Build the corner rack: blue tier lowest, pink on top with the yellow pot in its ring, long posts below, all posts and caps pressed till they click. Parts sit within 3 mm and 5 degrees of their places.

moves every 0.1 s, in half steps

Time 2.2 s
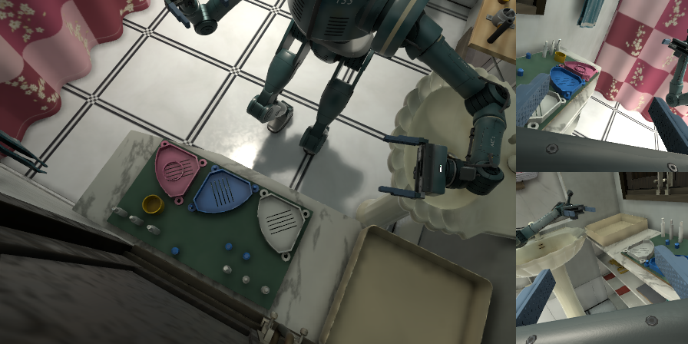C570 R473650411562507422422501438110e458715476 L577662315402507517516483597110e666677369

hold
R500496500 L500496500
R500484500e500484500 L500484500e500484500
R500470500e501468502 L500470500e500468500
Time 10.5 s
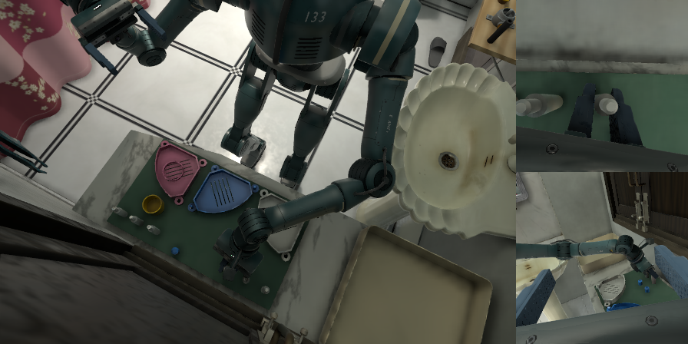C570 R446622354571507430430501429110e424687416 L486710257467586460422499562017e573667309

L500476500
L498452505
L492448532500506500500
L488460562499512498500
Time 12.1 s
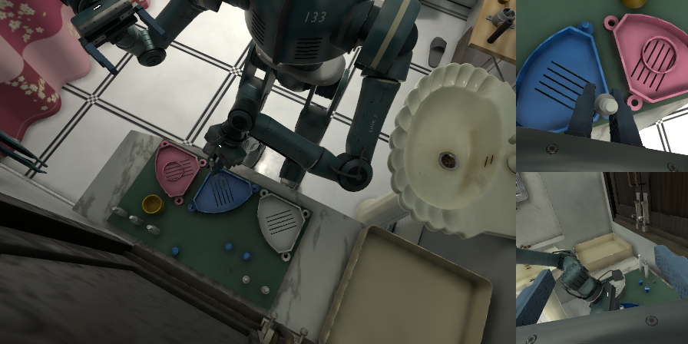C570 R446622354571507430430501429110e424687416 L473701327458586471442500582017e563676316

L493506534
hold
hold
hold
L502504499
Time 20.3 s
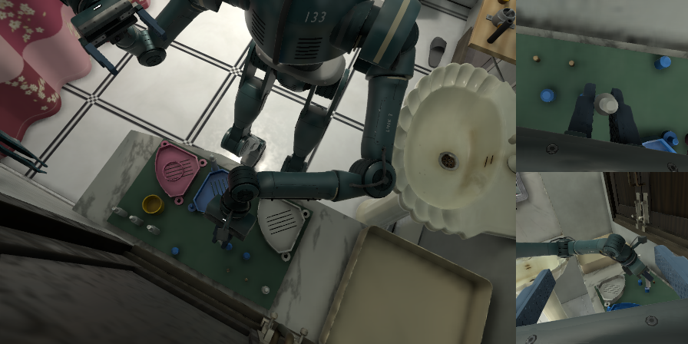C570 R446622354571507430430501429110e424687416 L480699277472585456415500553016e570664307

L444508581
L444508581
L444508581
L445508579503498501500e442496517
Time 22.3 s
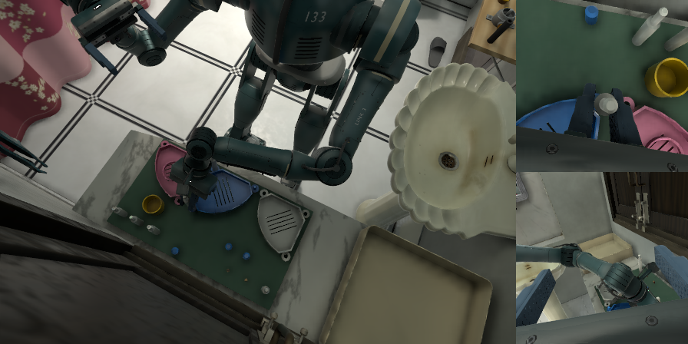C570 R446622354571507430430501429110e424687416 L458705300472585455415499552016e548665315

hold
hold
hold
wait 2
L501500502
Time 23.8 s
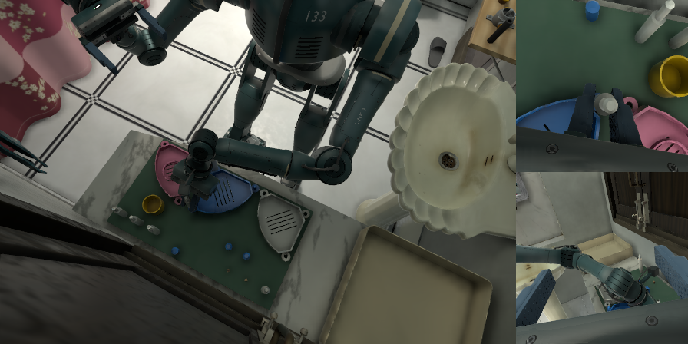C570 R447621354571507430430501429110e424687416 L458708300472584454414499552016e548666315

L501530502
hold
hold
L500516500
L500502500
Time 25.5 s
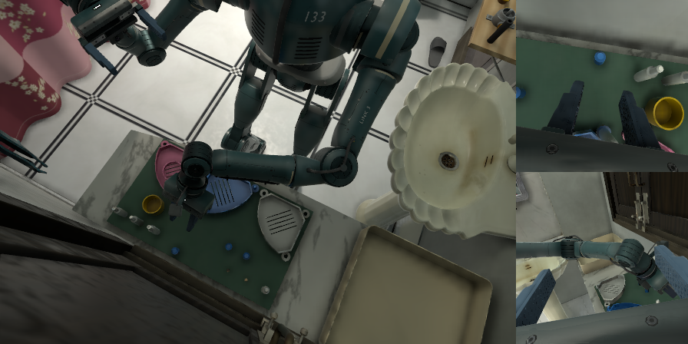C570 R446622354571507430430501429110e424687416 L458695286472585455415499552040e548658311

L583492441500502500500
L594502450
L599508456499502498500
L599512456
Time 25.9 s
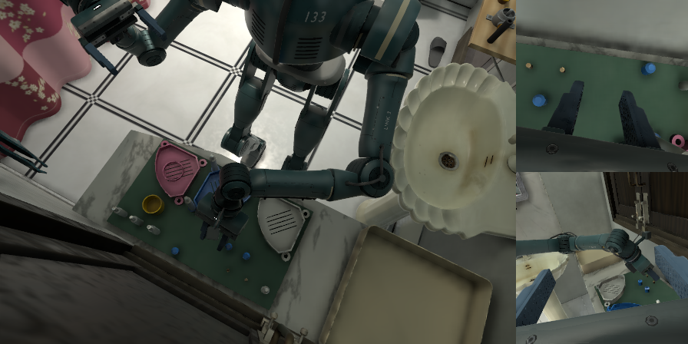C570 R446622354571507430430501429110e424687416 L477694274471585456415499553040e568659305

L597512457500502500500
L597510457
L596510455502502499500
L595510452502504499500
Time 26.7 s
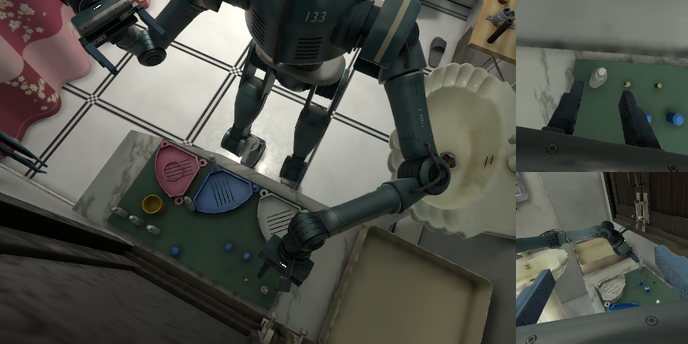C570 R447621354571507430430501429110e424687416 L513699251469585458419500559040e598657306

L492504473500506500500
L496500491
hold
hold
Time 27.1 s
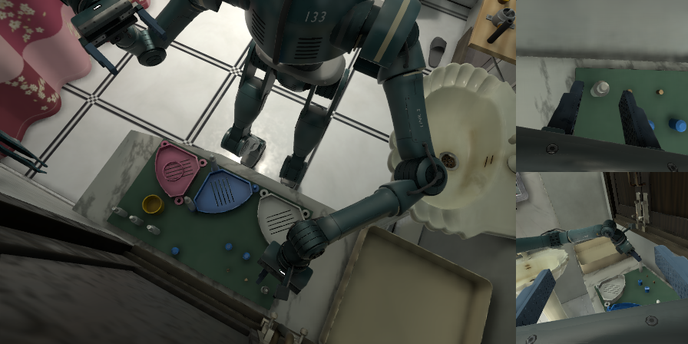C570 R446622354571507430430501429110e424687416 L512699248468586459421500561040e596657306

L498518495
L495536489
L493544488
L492540491
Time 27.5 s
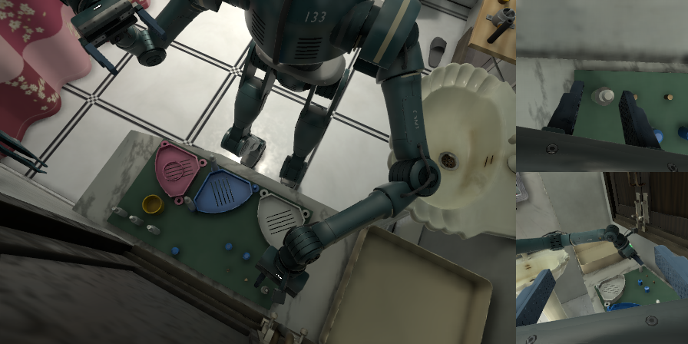C570 R446622354571507430430501429110e424687416 L511707245468586459421500561040e594659306

L494530492
L495522493
hold
hold
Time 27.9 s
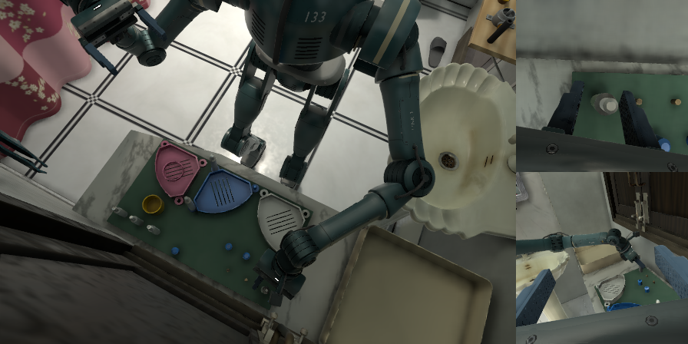C570 R446622354571507430430501429110e424687416 L510710245468586459421500561040e592661306

L500500500
L500500500500500500460
hold
hold
hold
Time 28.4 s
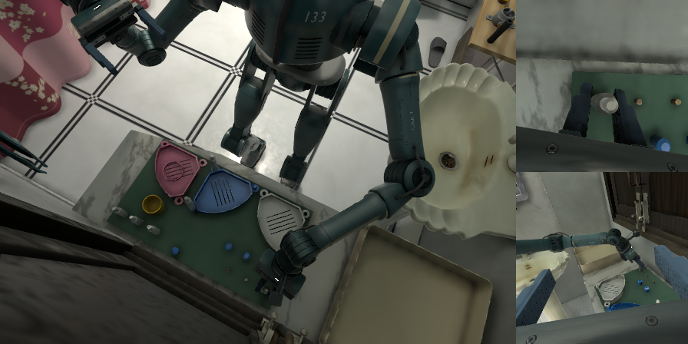C570 R446622354571507430430501429110e424687416 L510710245468586459421500561018e592661306

hold
hold
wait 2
L500478500
L500456504
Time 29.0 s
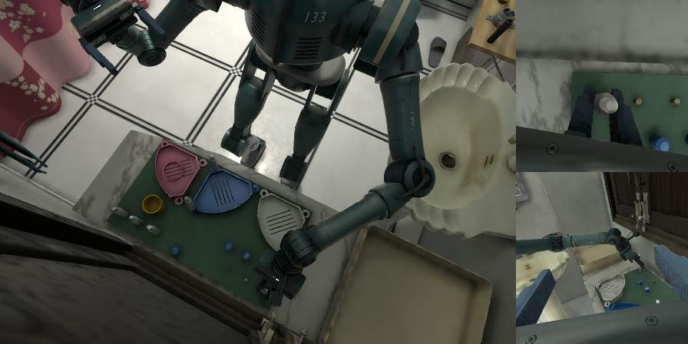C570 R446622354571507430430501429110e424687416 L510709245468585459421500561017e592660306

L499454527502502499500
L493466553502504499500
L490478581500508500500
L491486598500510500500
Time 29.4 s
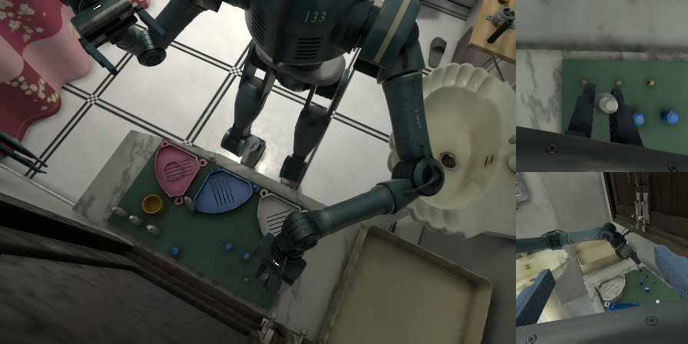C570 R446622354571507430430501429110e424687416 L509701255467586460423500564017e597659306

L490494605500512500500
L488498608502514499500
L490500607502514499500
L489502608500514500500
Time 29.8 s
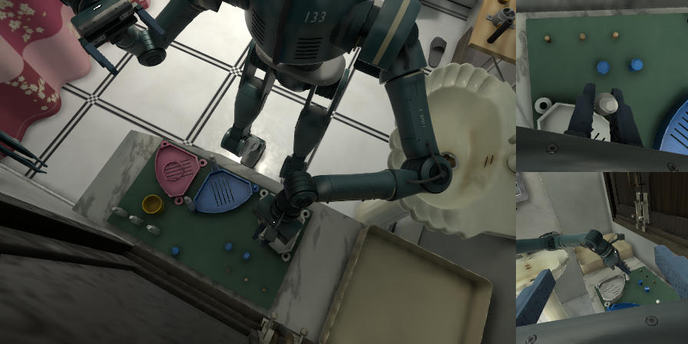C570 R446622354571507430430501429110e424687416 L507699279463586464429500571017e602660309

L489504608500512500500e504508505
L488504606502510499500
L486506607502510499500
L486510602500508500500
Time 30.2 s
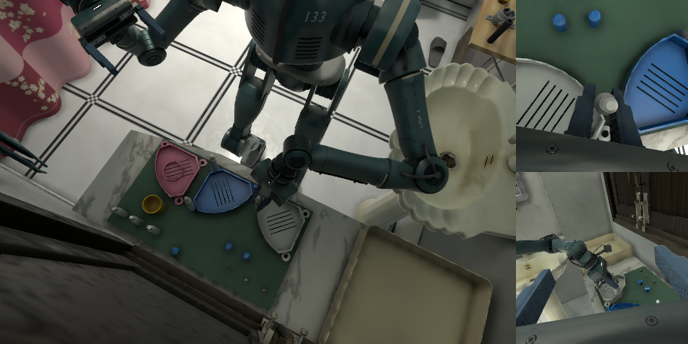C570 R446622354571507430430501429110e424687416 L505700302460586467436500576017e600663310

L489510584
L492508560
L495504533502502499500
hold
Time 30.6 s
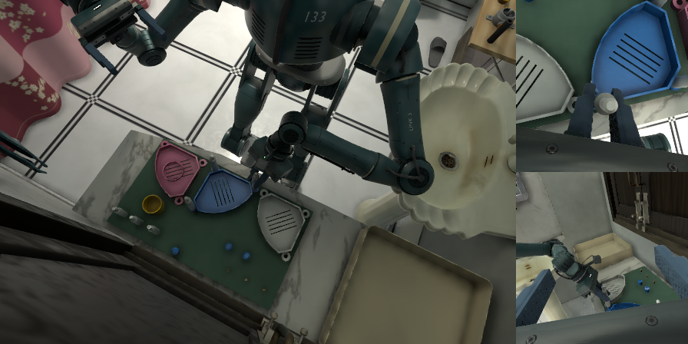C570 R446622354571507430430501429110e424687416 L503701316459585467437500578017e596668310

hold
hold
L500500500
L500502500
L503508501
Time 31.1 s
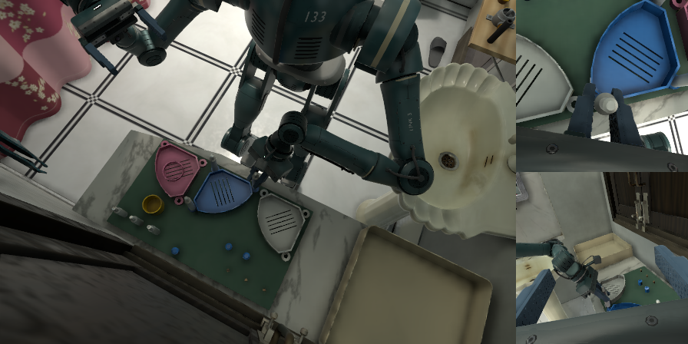C570 R446622354571507430430501429110e424687416 L503702316460586468437499578017e596668310

L504514500499500503500
L502516499
L500514500500500500500
L500514500
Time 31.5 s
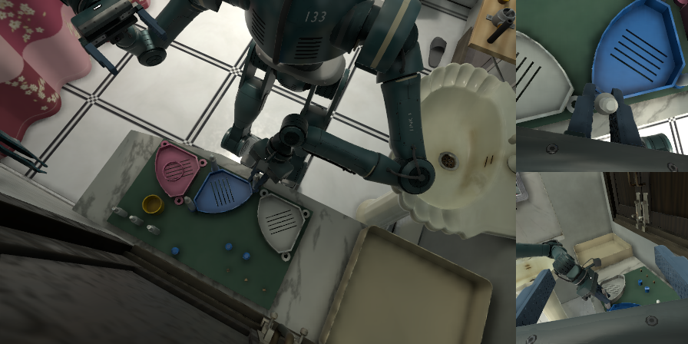C570 R446622354571507430430501429110e424687416 L503705316459585468437499578017e597669311

L500516500
hold
hold
hold
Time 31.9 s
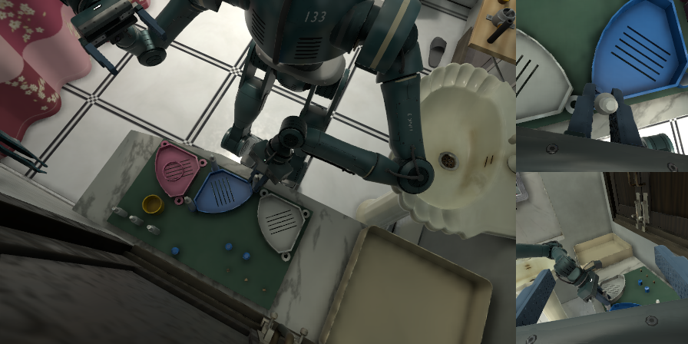C570 R446622354571507430430501429110e424687416 L503707316459585468437499578017e598670312

L500508500
L500516500
L500518500
L502522499
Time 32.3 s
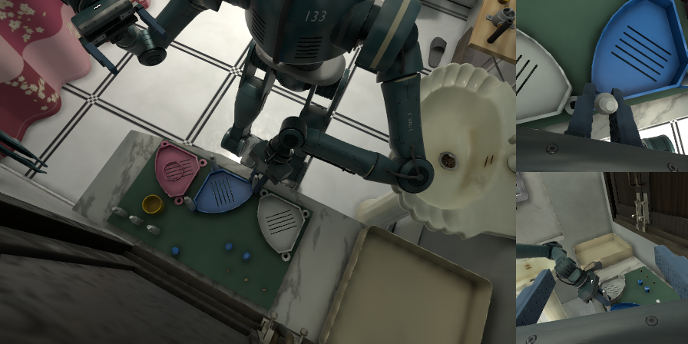C570 R447621354571507430430501429110e424687416 L503708316458585467437499578017e598670312

L502528499
L502530499
hold
hold
L500516500
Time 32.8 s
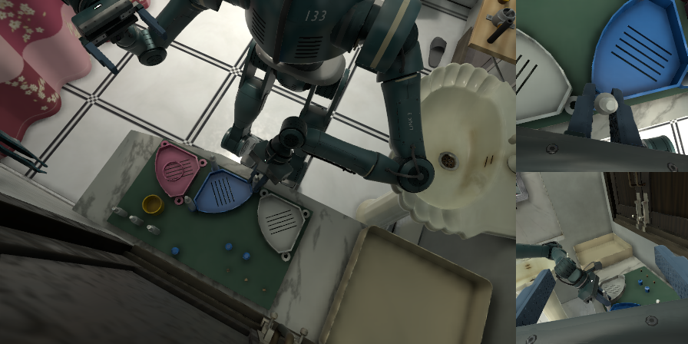C570 R447622354571507430430501429110e424687416 L503708316458585467437499578017e598671313

L499502498
L500500500
L500500500500500500514
hold
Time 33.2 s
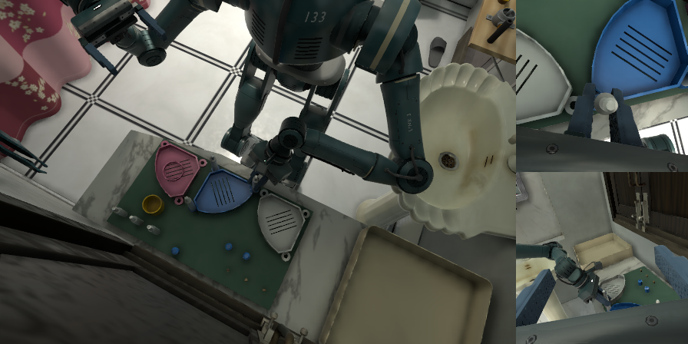C570 R446622354571507430430501429110e424687416 L503708316459585468437499578020e598671312

hold
hold
L500494500500502500490
L498472501500510500500
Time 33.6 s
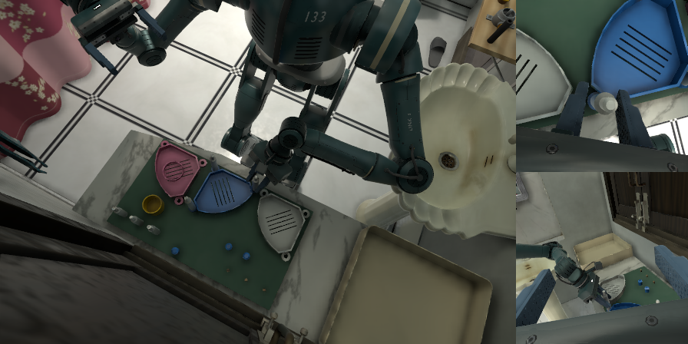C570 R446621354571507430430501429110e424687416 L503708316459585468437499578031e598670312

L496446500500520500500e503464481
L496424500502528499500e504448474
L496410500501534497500
L498408501501536497500
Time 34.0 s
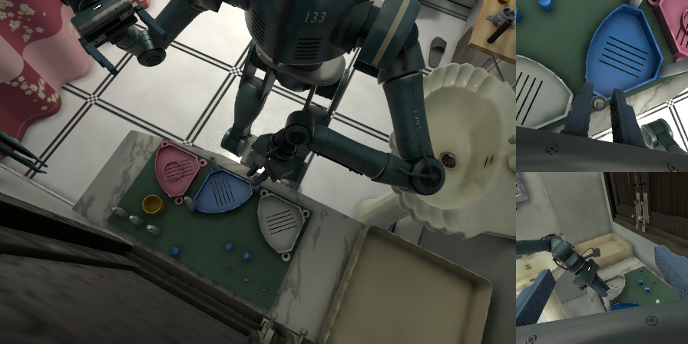C570 R446622354571507430430501429110e424687416 L502692316454586477454499589021e598660308

L504418498502536499500
L525450487502536499500
L549486478500536500500
L570512469499536498500
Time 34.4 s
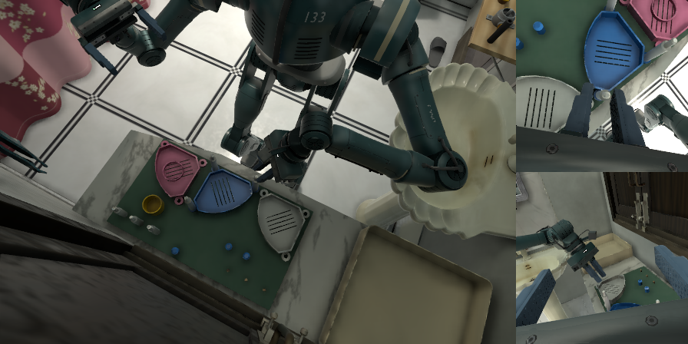C570 R446622354571507430430501429110e424687416 L508681313450586490480499598021e608652308

L580526467499536498500
L584530463501538497500
L581532465501538497500
L561544475499538498500
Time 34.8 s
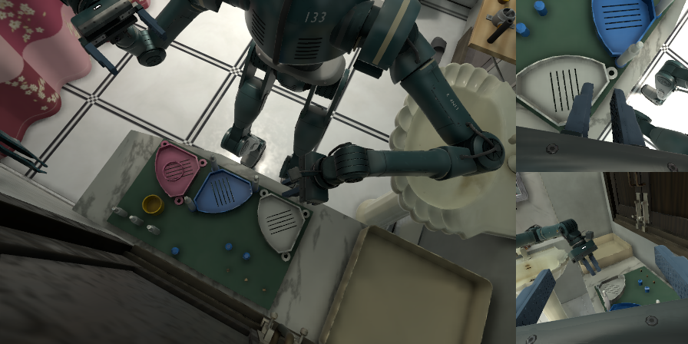C570 R446622354571507430430501429110e424687416 L525687305451587504507499600021e626649317

L541560489499538498500
L513576501499538498500
L495586509499536498500
L489578514499532498500
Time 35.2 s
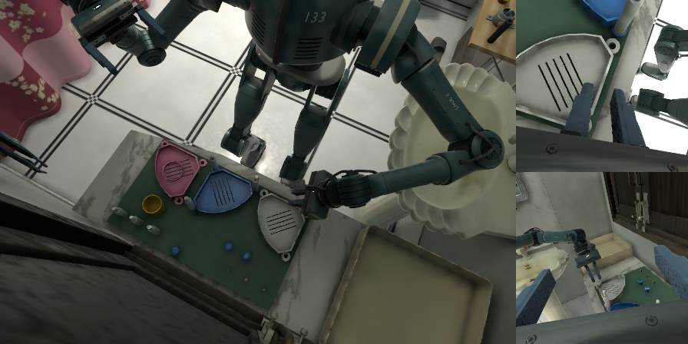C570 R446622354571507430430501429110e424687416 L530703305455587518535499594021e626653319

L490560511497524499500
L494534507498512501500
L497512503500504500500
L500500500
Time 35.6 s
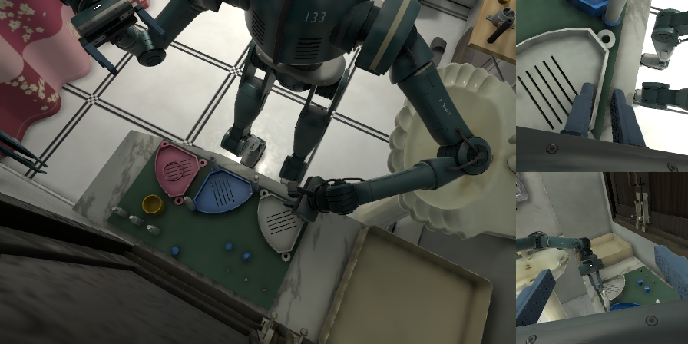C570 R446622354571507430430501429110e424687416 L528711307457588522545500589021e624657318

hold
hold
hold
L500518500
L501534497e498504501
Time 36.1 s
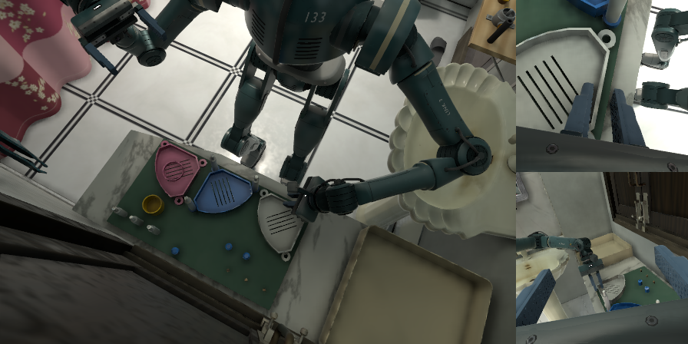C570 R446622354571507430430501429110e424687416 L528711306457588522545500589021e623657318

L501534497
L499524498498498501500
L500514500
hold
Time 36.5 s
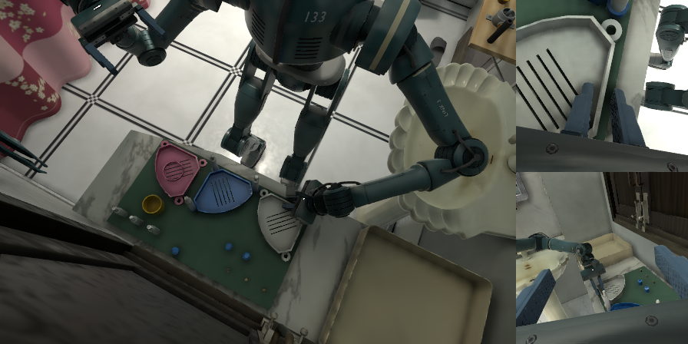C570 R446622354571507430430501429110e424687416 L528718306457588521545501590021e623658319

hold
L500500500500500500479
hold
hold
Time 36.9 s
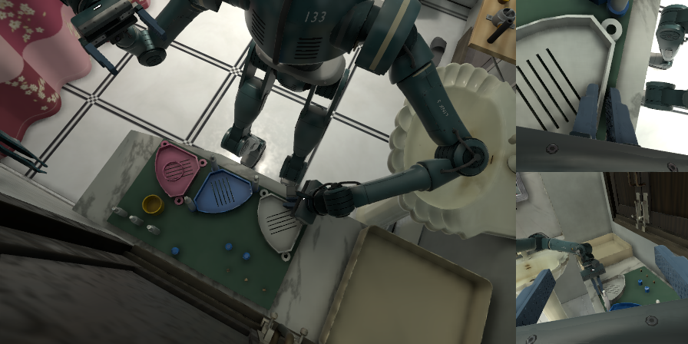C570 R446622354571507430430501429110e424687416 L528718306457588521545501590006e623658319

hold
hold
hold
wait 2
L500478500500494500500
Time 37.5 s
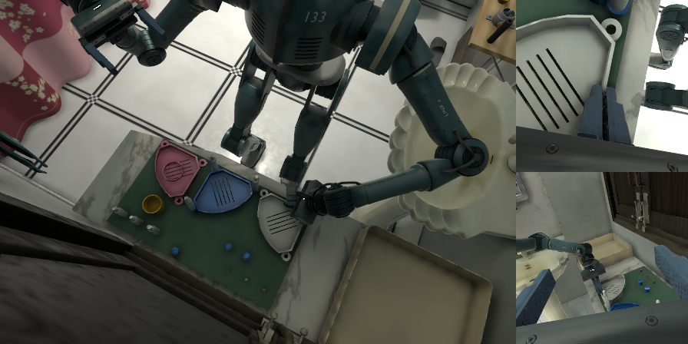C570 R446622354571507430430501429110e424687416 L528718306457588521545500589003e623658319

L499456498500484500500
L497444497500474500500
L494442496500468500500
L488444497500464500500
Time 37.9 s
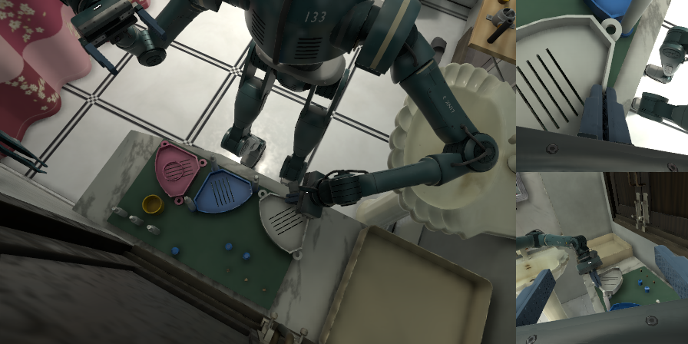C570 R446622354571507430430501429110e424687416 L527706305454588512525500597003e626654319

L482448499500464500500
L475452502500464500500
L467454504500464500500
L457456506498464501500
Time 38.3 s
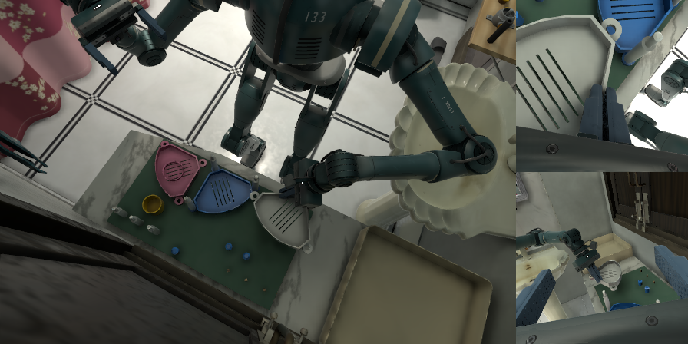C570 R446622354571507430430501429110e424687416 L521695306452588499497500600003e623653317

L449458507498464501500
L435462511500464500500
L423466514500464500500
L416470517500462500500
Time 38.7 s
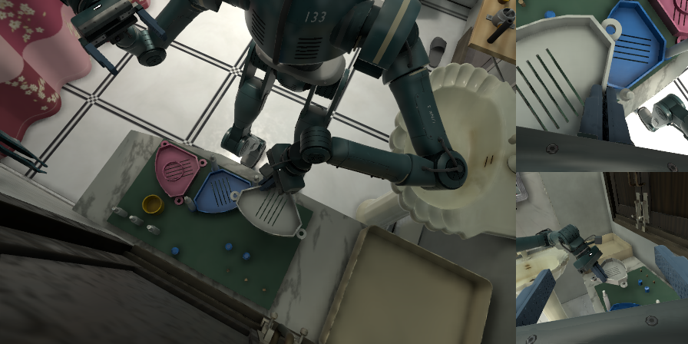C570 R446622354571507430430501429110e424687416 L506687309454588486470500596003e607656309

L412476519501462502500
L417482519501464502500e381500478
L422488517500464500500
L432494515498464501500
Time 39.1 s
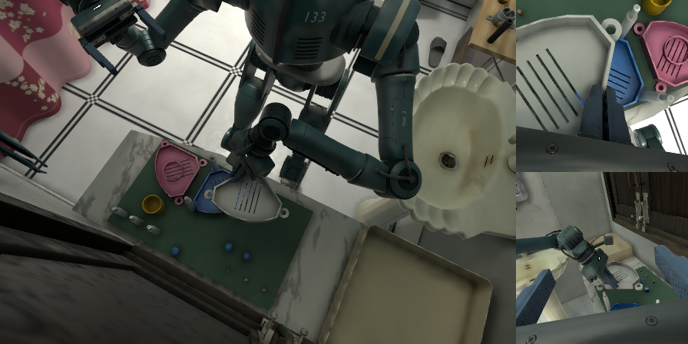C570 R446622354571507430430501429110e424687416 L488683313460588474445500584003e582657304

L437500515498464501500
L441504515500464500500
L446506515500464500500
L447508514500464500500e422492517
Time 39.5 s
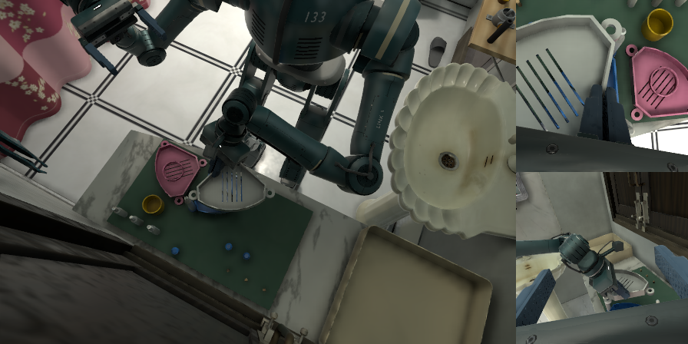C570 R446622354571507430430501429110e424687416 L477684316468588465427500568003e561658306

L451510513500464500500e428476514
L457512512500466500500e436468513
L464512512500470500500e446474515
L479506507501482502500e469484509
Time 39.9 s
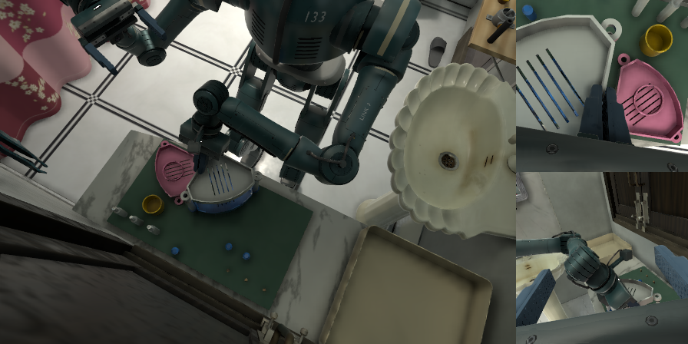C570 R446622354571507430430501429110e424687416 L467687319478588458411500546003e547653310

Le491498504
L500500500500500500500
hold
L500502500
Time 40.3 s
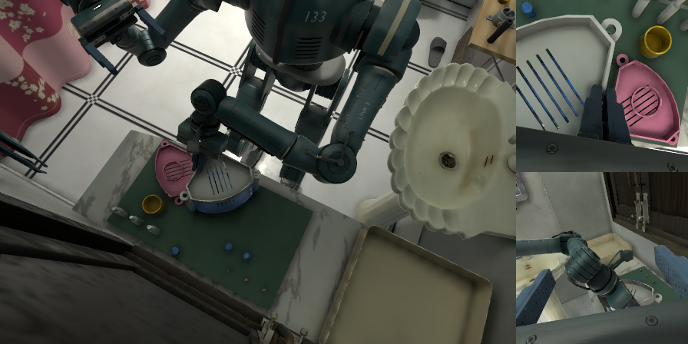C570 R446622354571507430430501429110e424687416 L467687319478588458411500545003e546652311

L502508499e501494497
L502516499e504488494
L500518500499500498500e501492497
L500518500e499492498
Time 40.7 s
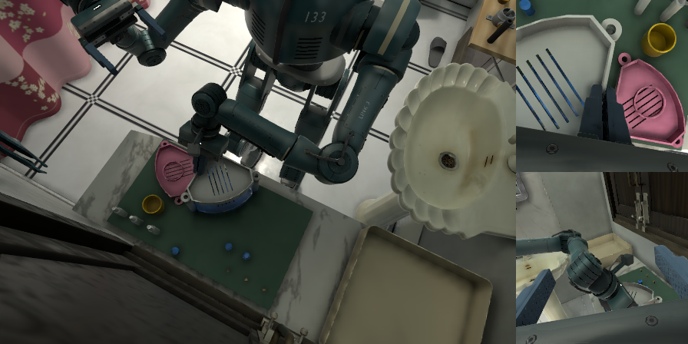C570 R446622354571507430430501429110e424687416 L467690319479588457411500545003e546651310

L500518500
L500520500
L500520500
L500514500
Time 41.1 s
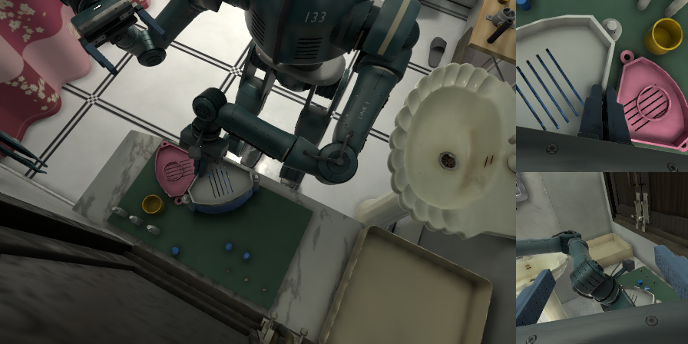C570 R446622354571507430430501429110e424687416 L467695319479588457411501545003e547652310

L500508500
L500506500
hold
hold
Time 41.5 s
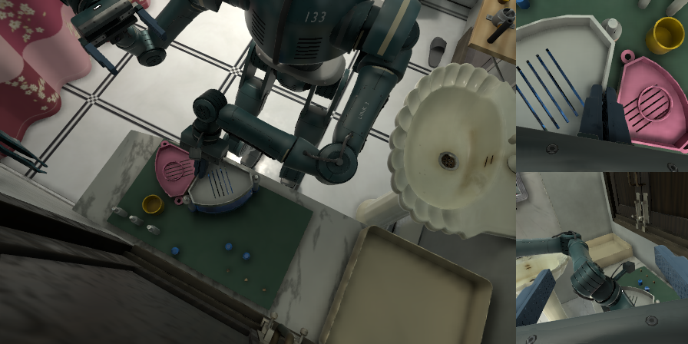C570 R446622354571507430430501429110e424687416 L467696319479588457411500545003e547652310

L501502502500500500515
hold
hold
hold
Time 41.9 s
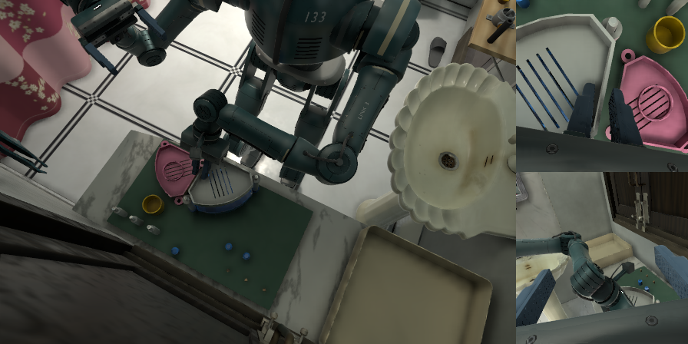C570 R446622354571507430430501429110e424687416 L467696319479588457411500545018e547653310

R501502497501502502460 L499496498
R501516482507510506460 L492478492
R500532465512518512460 L493460484500500500523
R496550447515524515460 L515454469500498500500
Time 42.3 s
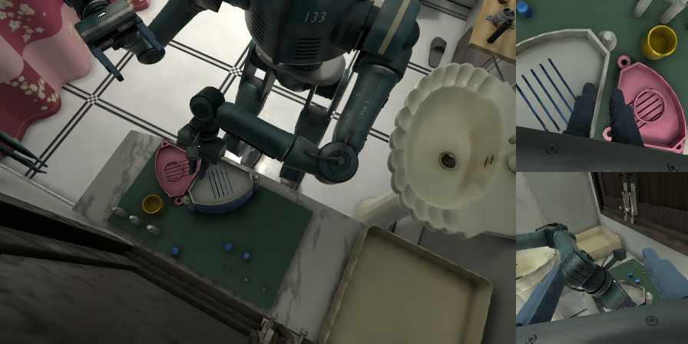C570 R446625350565514426425501434086e423686417 L466692318479588457411500545018e546650310

R493562435517526514460 L545460454
R490568428519526513463 L573476448500498500500
R487572425521528513500 L588488446500496500500
R486572423520528511500e505502487 L595494447
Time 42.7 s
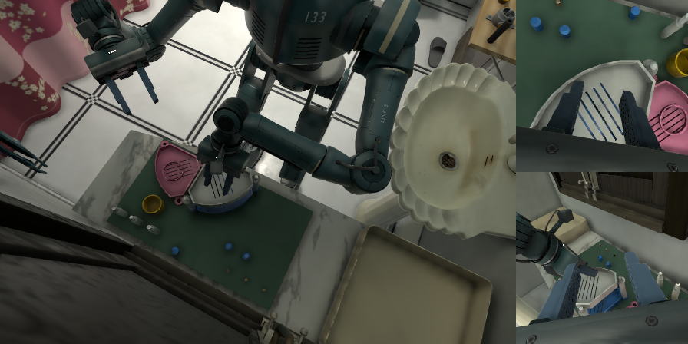C570 R444642333545533417412501452046e423686419 L482685305480588457410500543041e561647304

R486574423520528511500e507502477 L597496446502496499500
R487572425522528510500e508500473 L595496447
R487574425524528509500 L595496447500496500500
R487572425523526507500 L593498448500496500500
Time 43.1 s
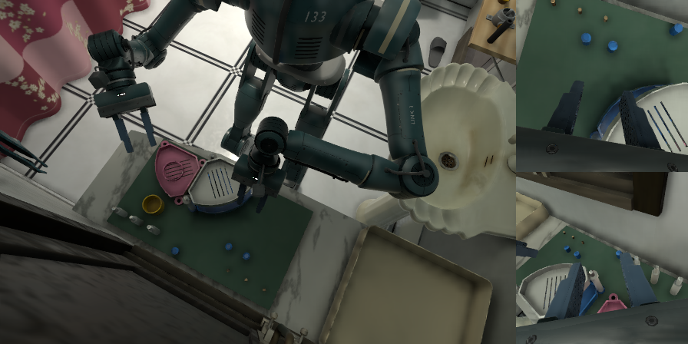C570 R441658317526550417404501471040e424686413 L503684293480588456409500540041e584646301

R487572425522526506500 L594502445500496500500
R487574425522528506500 L593504444500496500500
R488572429524528505500 L591506444502496499500
R490568437523528503500 L591510443
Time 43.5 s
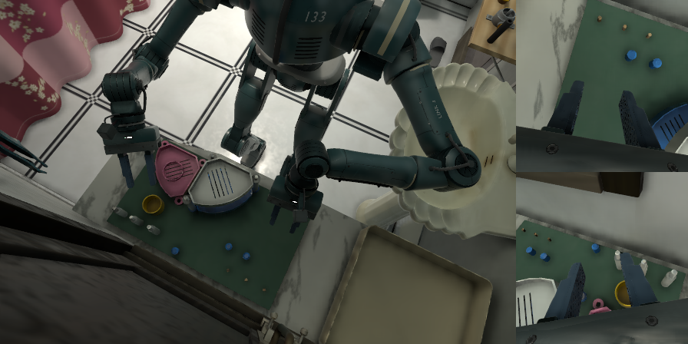C570 R438674301508564424400500490040e428685403 L523685281482588457408500538041e606645306

R490562443523528503500e530496443 L589512443500498500500
R492556451524526500500 L574510454
R495552459523526498500 L555506465500498500500
R495552463523528498500e512476453 L529504481
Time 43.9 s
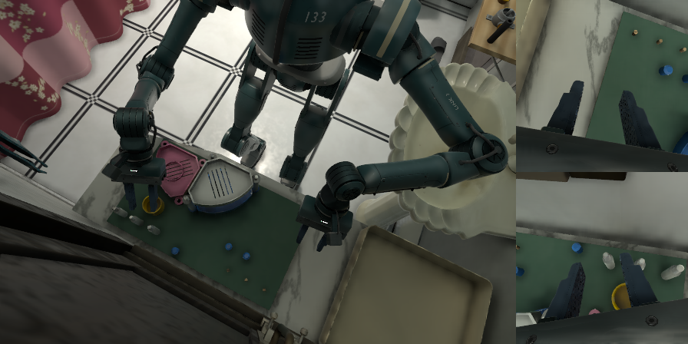C570 R437685292495575434400500508040e433684391 L537687272482588456407499537041e620644312

R496550467523526498500e499464457
R496544471523524497500e497460460
R498536475517522495500e502466464
R500522485510512498500e504480479
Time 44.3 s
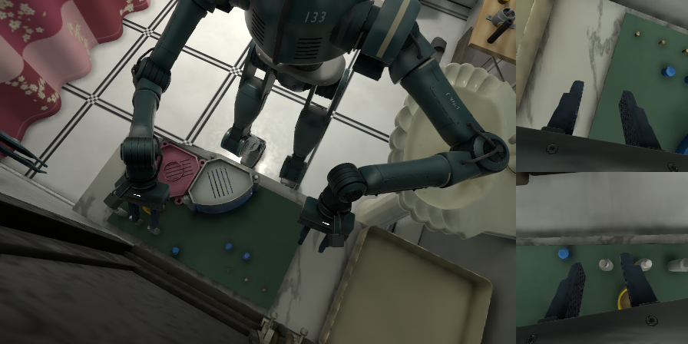C570 R436695285486585450404500527040e434676382 L538688271482588456407499537041e621644313

hold
R500500500500500500500
hold
R500504500
R501522502e491502509
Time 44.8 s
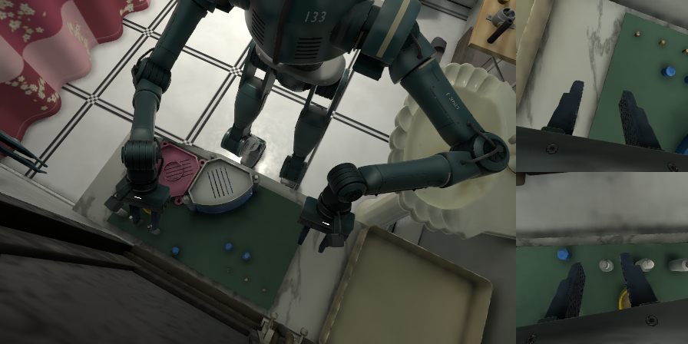C570 R436696285486586451404500528040e434675381 L538688271482588456407500537041e621644313

R499542503e487502515
R497554499e497508512
R499558494501502497500e507512506
R500554489
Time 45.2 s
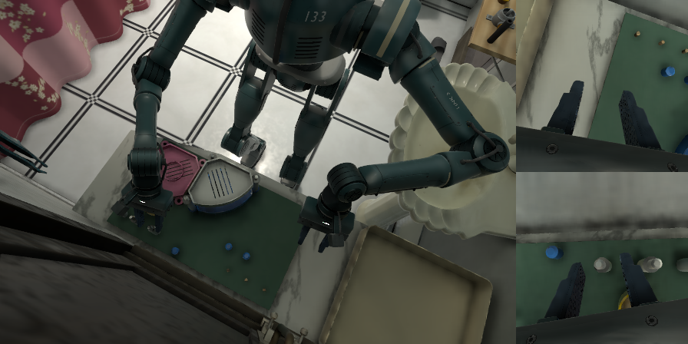C570 R436706284486586451404500528040e433677383 L538688271482588456407500537041e621643313

R497544488e504502498
R497532488e498494496
R497522493e497494497
R498512496
